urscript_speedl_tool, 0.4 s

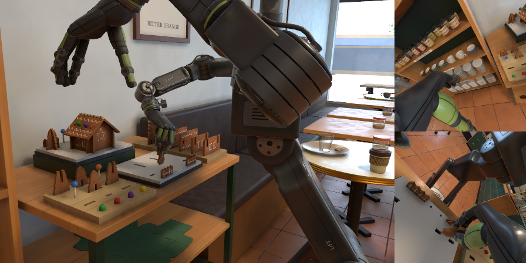R -119 333 1159, -14 97 -22, 85 0 -53, 4, tips 15 38 125, 24 57 126, 6 57 125, -10 42 56, -22 42 51. L -172 49 607, 0 100 0, 98 0 -21, 96, tips 15 12 123, 21 -106 124, 4 -106 125, -13 -107 122, -28 -104 102. Base. Camera 1236, 1 22 97, 100 -2 0

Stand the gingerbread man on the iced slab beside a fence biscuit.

speedl(in_tool([0.025, 0.000, 0.027, 0.00, 0.00, 0.00]), a=5) # right
rq_move(255) # right
set_thumb([0.003, -0.002, 0.000]) # right
set_index([0.000, 0.000, 0.000]) # right
set_middle([0.000, 0.000, 0.000]) # right
set_ring([0.001, 0.004, -0.002]) # right
set_little([0.000, 0.000, 0.000]) # right
speedl(in_tool([-0.001, -0.001, 0.000, 0.00, 0.00, 0.00]), a=5) # left
rq_move(0) # left
set_thumb([0.000, 0.000, 0.000]) # left
set_index([0.000, 0.000, 0.000]) # left
set_middle([0.000, 0.000, 0.000]) # left
set_ring([0.000, 0.000, 0.000]) # left
set_little([0.000, 0.000, 0.000]) # left
set_base([0.000, 0.000, 0.000])
